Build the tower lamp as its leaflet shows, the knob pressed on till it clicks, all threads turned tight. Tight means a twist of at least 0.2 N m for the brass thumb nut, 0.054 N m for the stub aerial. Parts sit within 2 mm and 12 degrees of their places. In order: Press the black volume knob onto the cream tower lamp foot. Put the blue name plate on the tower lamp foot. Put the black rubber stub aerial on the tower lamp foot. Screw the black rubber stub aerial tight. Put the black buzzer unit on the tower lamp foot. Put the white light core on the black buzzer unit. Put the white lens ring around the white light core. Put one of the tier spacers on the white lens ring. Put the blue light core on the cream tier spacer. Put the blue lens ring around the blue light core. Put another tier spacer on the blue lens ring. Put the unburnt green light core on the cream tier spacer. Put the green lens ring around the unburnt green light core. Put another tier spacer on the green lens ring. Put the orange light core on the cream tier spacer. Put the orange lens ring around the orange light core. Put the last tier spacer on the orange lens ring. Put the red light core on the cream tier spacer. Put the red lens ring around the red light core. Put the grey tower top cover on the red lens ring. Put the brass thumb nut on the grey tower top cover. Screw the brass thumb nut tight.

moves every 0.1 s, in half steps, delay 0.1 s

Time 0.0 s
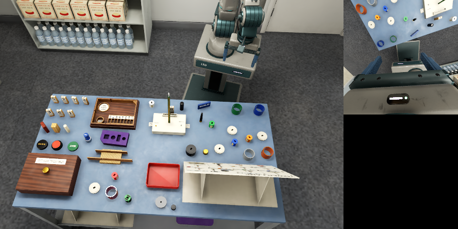C557 R568717454500600500405500530110e568648542

hold
B499500497
B496500488
B492500476
R499500501 B488500462
B484501451
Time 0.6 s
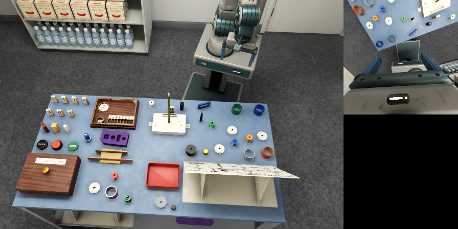C557 R563717457500600500406500535110e568648544

R497500500 B480501441
B478501433
B476502427
B474502421
B472502418
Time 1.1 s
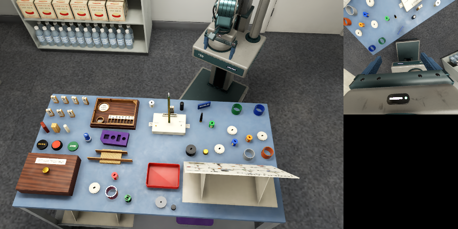C557 R543717472500600500418500557110e569648556

B472502418
B473502417
B474502420
B475502425
B477502432
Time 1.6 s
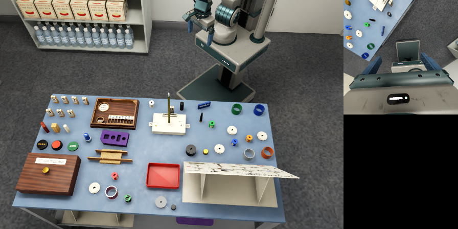C557 R526717497500600500437500578110e575648570

B479502440
B483501450
B487501461
B491501472
R501500499 B494501484
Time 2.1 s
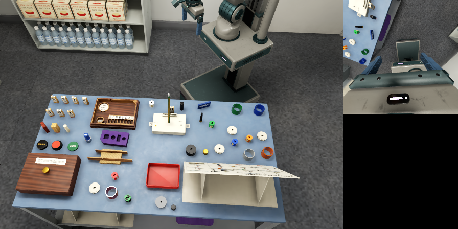C557 R519717513500600500451500587110e580648577

B500500493
B508500494
B518500487
B527500477
B537499467
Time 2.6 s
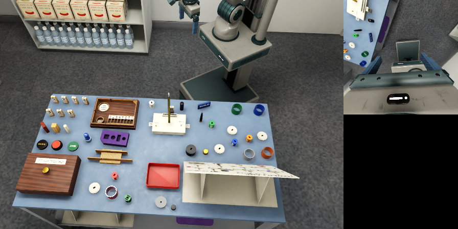C557 R512717513500600500454500589110e574648575

B546499459
B554498454
B560497450
R497500500 B565496444
B569496443
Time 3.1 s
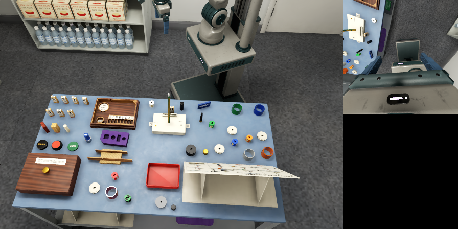C557 R476717516500600500469500595110e547648566

B572496442
B573496441
B573495441
R500500503 B571496443
B568496446
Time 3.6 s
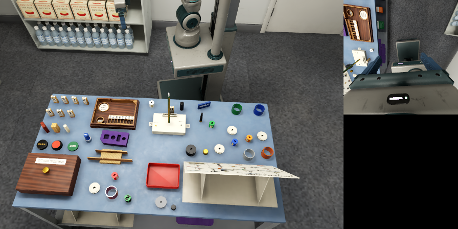C557 R429717527500600500490500599110e510648562

B564496450
B558497454
B551497462
B543498468
B535498474
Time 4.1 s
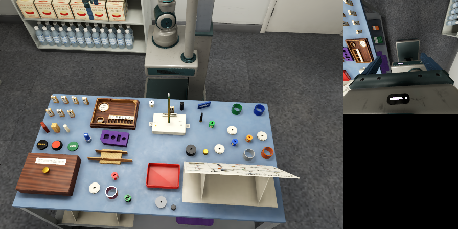C557 R396717543500600500506500600110e481648564

R501498499 B525499483
R503498497 B515499490
hold
hold
hold
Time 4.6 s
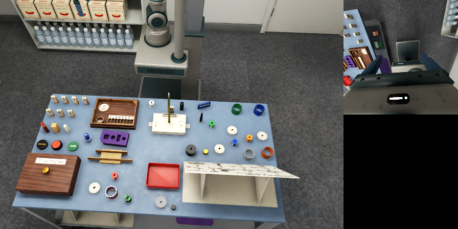C557 R388717547500600500509500600110e474648565

hold
hold
B500500501
B501500505
B502500512
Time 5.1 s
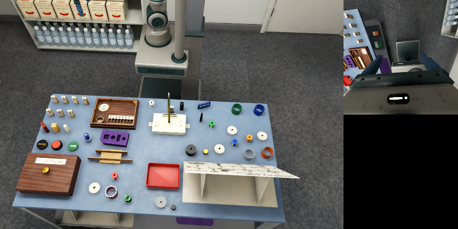C557 R388717546500600500509500600110e474648565

B504500521
B505500530
B506500538
R501500499 B508500544
B509500551
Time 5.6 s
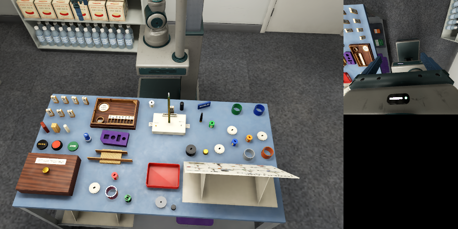C557 R388716536500600500499500600110e471648563

R499500499 B510501557
B511501564
B513501569
R500500500 B513501574
B514501579
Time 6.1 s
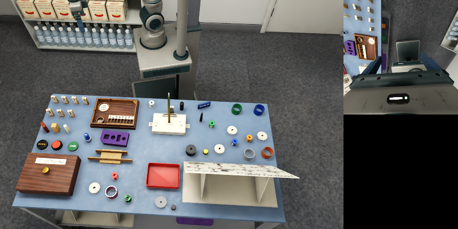C557 R391717513500600500477500597110e466648558

B515501583
R501500499 B516501587
B516501590
B516502592
B516502592
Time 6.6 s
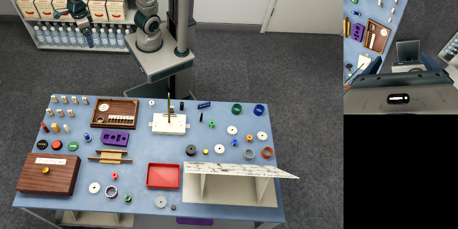C557 R403716485500600500449500586110e462648551

B516502592
B516502591
B516502590
B516502588
B515502584
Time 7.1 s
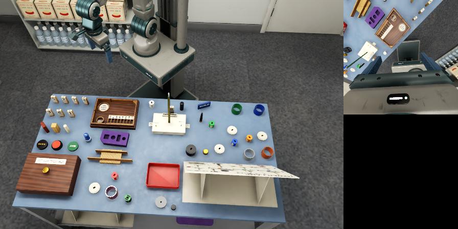C557 R425717461500600500425500566110e459648542

B514502581
B514502577
B513501572
B512501566
R499500501 B511501561
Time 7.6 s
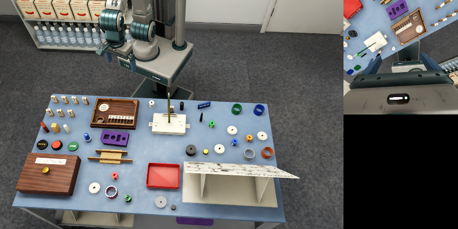C557 R448717447500600500410500543110e460648534

B510501556
B509501549
B508501541
B506501534
R499500499 B505501526
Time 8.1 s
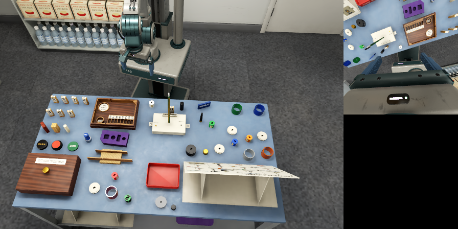C557 R464717441500600500404500527110e461648529

B503501519
B502501512
R497500500
hold
hold
